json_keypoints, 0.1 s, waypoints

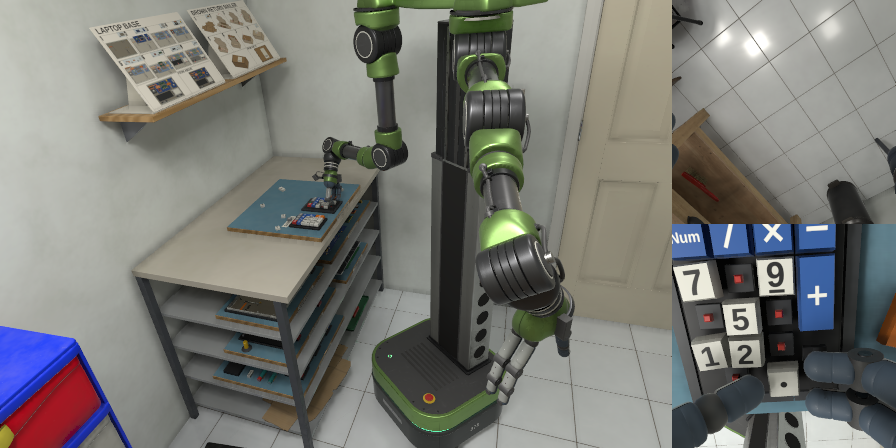R 178 -473 39, 0 0 -100, -74 -67 0, 22, tips 0 -20 129, 12 19 131, -12 19 131. L 468 760 334, 0 -1 -100, -100 0 0, 126, tips 0 75 145, 12 -74 147, -12 -74 147. Base. Camera 931 1069 906, -38 -78 -49, -87 48 -10
{"right": {"points": [178.8, -473.2, 159.3, 193.8, -459.4, 39.2, 162.9, -487.3, 39.4], "thumb": [0.0, -19.6, 128.9], "index": [11.5, 19.3, 130.6], "middle": [-11.5, 18.9, 130.8]}, "left": {"points": [468.7, 760.6, 454.3, 395.1, 759.9, 334.7, 541.2, 760.1, 334.0], "thumb": [0.0, 75.2, 145.4], "index": [11.5, -74.1, 146.5], "middle": [-11.5, -74.1, 146.5]}, "base": [0.0, 0.0, 0.000]}

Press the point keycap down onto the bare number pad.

{"right": {"points": [178.7, -473.5, 159.2, 194.8, -458.7, 39.1, 161.7, -488.6, 39.2], "thumb": [0.0, -20.5, 129.1], "index": [11.5, 21.5, 130.5], "middle": [-11.5, 21.1, 130.7]}, "left": {"points": [468.5, 760.2, 455.1, 395.0, 759.6, 335.4, 541.1, 759.8, 334.8]}, "base": [-0.1, -0.1, -0.001]}
